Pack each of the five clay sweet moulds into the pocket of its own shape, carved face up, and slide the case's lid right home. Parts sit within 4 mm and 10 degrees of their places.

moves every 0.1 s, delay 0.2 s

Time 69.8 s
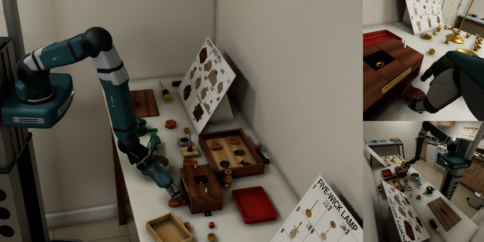C530 R493795632547586520544498410028t515516624i515574626m506543574e433667657

R500509500t500504500i500496499
R500502500500500500500t499499500i499503500m500500501
Rt500499500
hold
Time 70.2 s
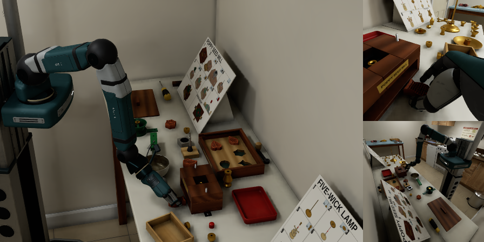C530 R493801631555581521536500407022t516520624i515571625m506543574e436675655

Rt500504500i500496500
Ri500496500
Ri500496500
Rt500503500i500496500
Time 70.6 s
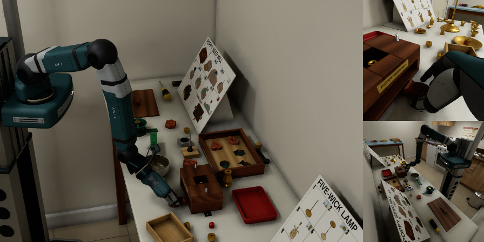C530 R493801631555581521536500407023t515520624i515573625m506543575e436675655

Rt500503500i500496500
Ri500496500
Rt500503500i500495500
Rt500503500i500501500
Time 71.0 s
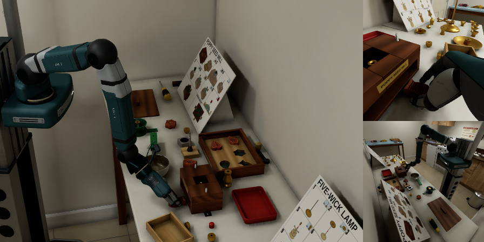C530 R493801631555581521536500407016t515525624i515568625m507543575e436675655

Ri501496499m500500499
Rt500508498i501491497m500500497
Rt501511497i502486496
R500497500i502488497m500500497
R500494500t501512497i502488497m500500497
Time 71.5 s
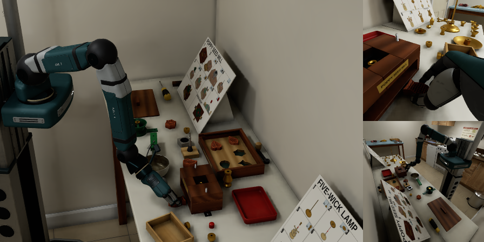C530 R493801631555581521536500407013t515526624i515566625m507543574e436675655

R499492500m500500497
R498492501m500500497
R495495504m500500497
R492498508500499500500
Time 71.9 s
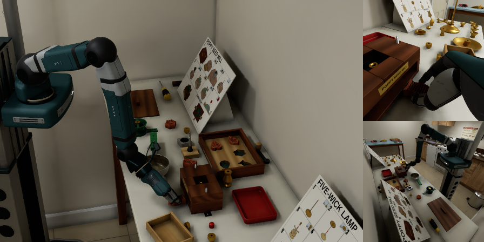C530 R493799631555581521536500407013t515527624i516565625m507543570e435673656

R485499514500498501500m500500497
R480500518
R483506515500499500500m500500497
R490512509500499500500
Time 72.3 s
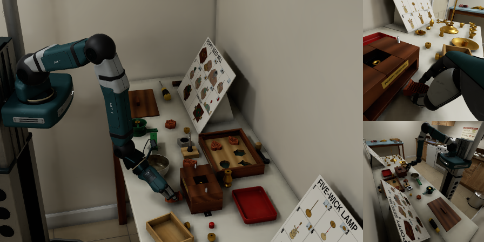C530 R489798635554581522537500407013t515527624i516565625m507544566e435670657

R497511504
R500504501m500501499
hold
Rt501510498i501490498m500501499
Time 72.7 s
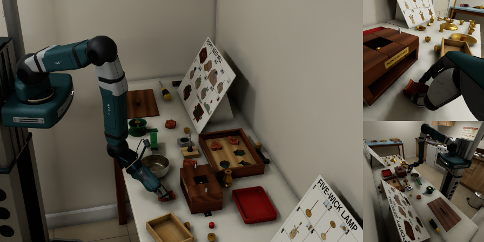C530 R484801639554581522538500407012t515527624i516565625m507544564e436673657

R500500500500499501500t501503499i500496499
R501499500498496505500t501502500i500497500m500500502
R502499500495491510500i500497499m500500503
R504498500491485515500m500499504
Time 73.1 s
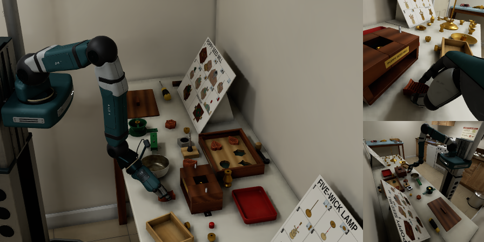C530 R484801639553582522538500408013t516527624i516565625m507545563e436672657

R505498501489479519500t499503499
R505498502486475519500
R504498502485472518500
R504498503484471516500
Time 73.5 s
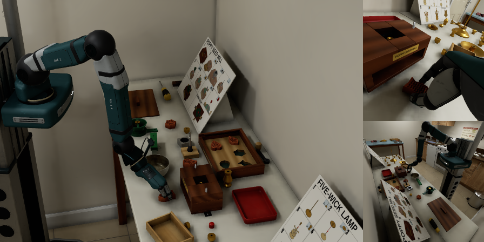C530 R485801639531593521557500418014t517526624i515565625m507544566e434667659

R503499503483470513500
R502500504481470510500m500500502
R502500504480469508500
R501500505479470506500t500503500i500497500
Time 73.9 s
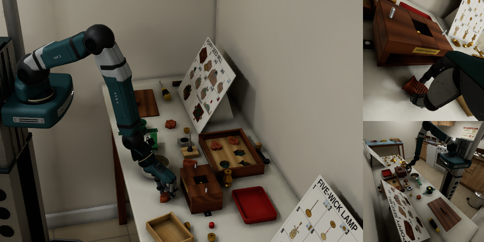C530 R485801640502600503586500449014t516526624i515565625m507544567e434665661

R500501505478471504500
R499501505478473502500
R498502504479477500500
R498502503483483499500t500504499i501496499
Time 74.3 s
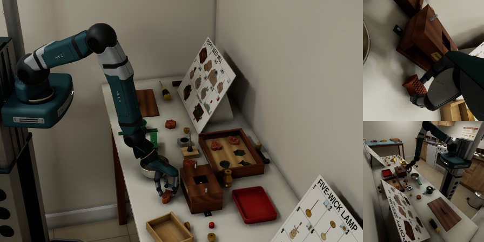C530 R485801640498596472600499491014t516526624i515566626m507543568e435665664

R498501502488489499500
R499500501494495499500
hold
R500500500500500500500
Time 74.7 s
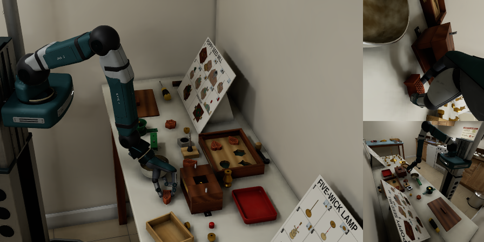C530 R485801640509586449598500518013t516526624i515565626m507544568e437667665

hold
R500498500t500505499i500494499
R501487501t500508499i501492498m500500499
R503473502500499500500i501491498m500500497
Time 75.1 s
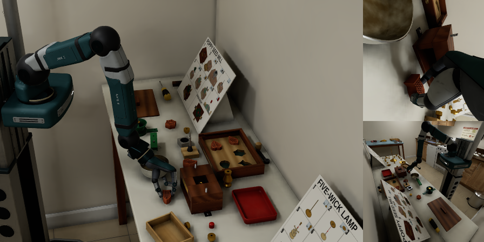C530 R485801640511585448598500519013t516526624i515565626m507544568e438668665

R508456506500498500500t500509498
R513445511500497501500m500500497
R519441517500495501500t500510497i501490497m500501498
R525446524501494500500t501511497i502488496m500501498
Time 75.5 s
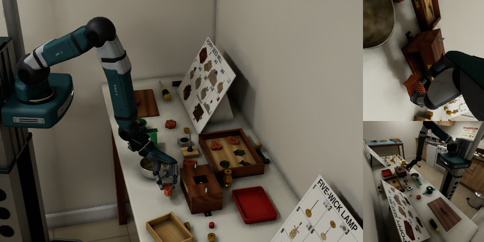C530 R487790642511585448598500521013t516527624i515565626m507544566e433658668

R532463536501491500500t501513497i502486496
R537482549501488501500t501515496i502485496
R537494557501487501500t501517495i502484495
R533498561501487501500t502519495i503482494m500501499
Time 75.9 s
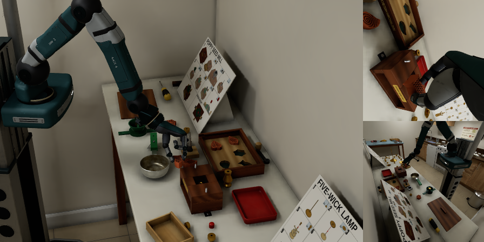C530 R497769652516585450595500530013t515527624i516564625m507545564e424644679

R528500564501487500500
R524500567501487500500
R519500569501487500500
R514501570501487501500
